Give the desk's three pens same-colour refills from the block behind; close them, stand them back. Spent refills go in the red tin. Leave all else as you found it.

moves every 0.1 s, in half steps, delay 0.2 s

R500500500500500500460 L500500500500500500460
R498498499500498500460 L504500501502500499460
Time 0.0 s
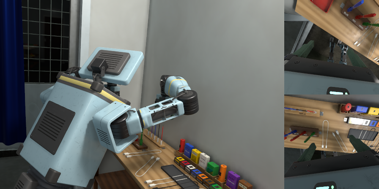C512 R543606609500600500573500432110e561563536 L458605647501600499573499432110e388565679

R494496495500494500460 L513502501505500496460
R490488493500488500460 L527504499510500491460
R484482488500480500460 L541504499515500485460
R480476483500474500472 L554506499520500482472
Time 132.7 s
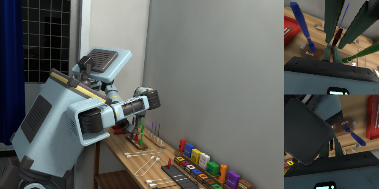C512 R505639647501600500461500592018e518573572 L507651648565557550561500421009e444573676

R500502500500394500500
R500502500500394500500
R500500500502394499500
R500500500502394499500
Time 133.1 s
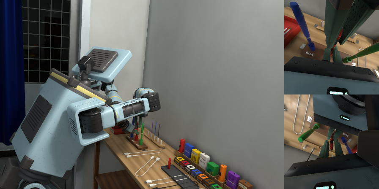C512 R505639647500600500403499526018e519576572 L507651648565557550561500421009e444573676

R500500500499392498500e500502500
R500500500499392498500
R501498502500394500500
R500500500500394500500
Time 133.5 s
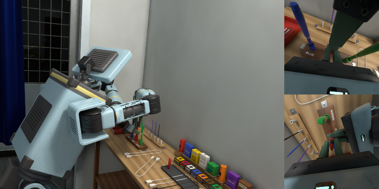C512 R505639647500600501415500447018e520578572 L507651648565557550561500421009e444573676

R500500500500392500500
R500502500500392500500
R500500500502394499500
R500500500502394499500
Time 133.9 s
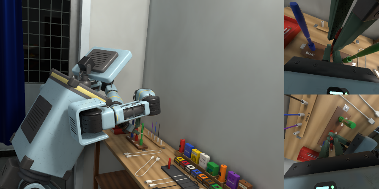C512 R505639647499600500480500402018e520581572 L507651648565557550561500421009e444573677

R500500500499394498500e497500505
R501502502499392498500
R501500502500392500500
R500500500500394500500
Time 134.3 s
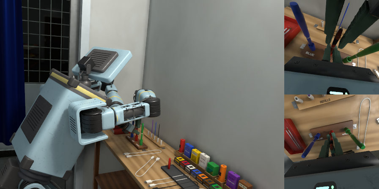C512 R505639647499600500557500418018e520582572 L507651648565557550561500421009e444573677

R500500500499396498500
R500500500499428498500
R500500500500472500500
hold
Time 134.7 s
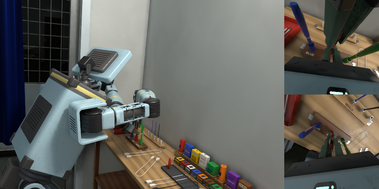C512 R505639647500600500599500484018e520584572 L507651648565557550561500421009e444573676

hold
R500500500500500500482
hold
hold
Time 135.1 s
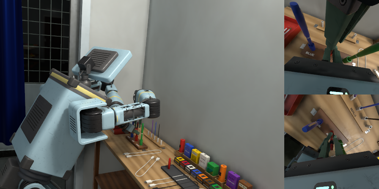C512 R505639647500600500600500497018e520584572 L507651648565557550561500421009e444573676

hold
R500500500500504500500
R500500500500538500500
R500502500500580500500
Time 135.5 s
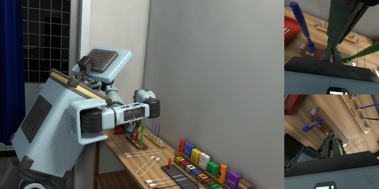C512 R505639647500600500600500497009e520584572 L507651648565557550561500421009e444573676

R500502500500600500500e499490498
R500500500501606502500
R501500502501608502500
R500502500500608500500
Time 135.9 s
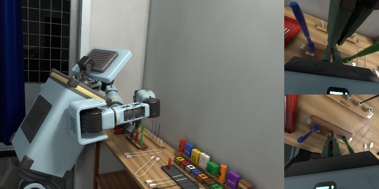C512 R505639647500600500586500449009e520583572 L507651648565557550561500421009e444573676

R500502500500606500500
R500502500501606502500e500492500
R501502502501606502500
R501502502498608501500
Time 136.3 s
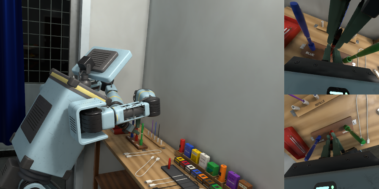C512 R505639647500600500532500405009e520582572 L507651648565557550561500421009e444573676

R500502500498608501500
R500502500500606500500e499484496
R500502500500606500500
R500502500500608500500
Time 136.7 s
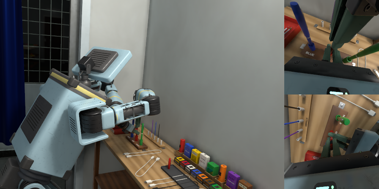C512 R505639647499600500453500412009e520580572 L507651648565557550561500421009e444573677

R501502502500608500500
R501502502501606502500
R500502500501606502500
R502502499500608500500
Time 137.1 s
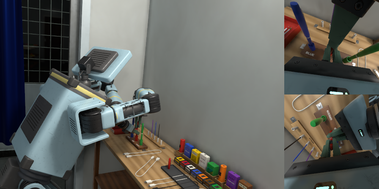C512 R505639647500600501401500483009e520577572 L507651648565557550561500421009e444573677

R502502499498608501500
R501502502498608501500e491482505
R501502502500606500500
R500502500500606500500
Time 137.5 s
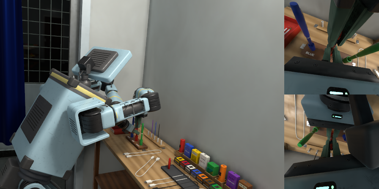C512 R505639647500600501420500560009e519575572 L507651648565557550561500421009e444573676

R502502499501608502500
R502502499500608500500
R500502500500606500500
R500502500498606501500
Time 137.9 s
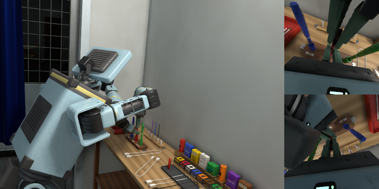C512 R505639647500600501489499599009e518572572 L507651648565557550561500421009e444573677

R500502500499606502500e489480505
R502502499500604500500
R502502499500570500500
R500502500500528500500
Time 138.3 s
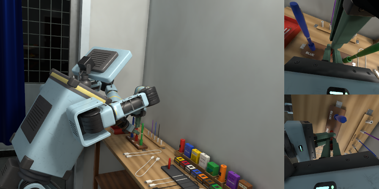C512 R505639647500600500564500577009e516568573 L507651648565557550561500421009e444573676

hold
hold
R502502499500500500510
R502502499500500500509
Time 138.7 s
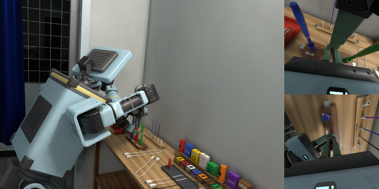C512 R505639647500600500585500552009e515566573 L507651648565557550561500421009e444573676

hold
hold
R499500502500496500500
R501500502500462500500
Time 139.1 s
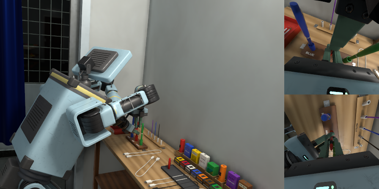C512 R506640647500600500585500552018e515566573 L507651648565557550561500421009e444573676

R500500500500420500500
R500500500500398500500
R500500500499392498500
R501500502499392498500
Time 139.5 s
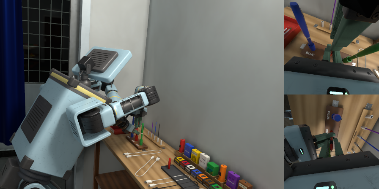C512 R505639647500600500558500581018e516568573 L507651648565557550561500421009e444573676

R501498502500392500500
R502500499500392500500
R502500499502392499500
R498502501502392499500
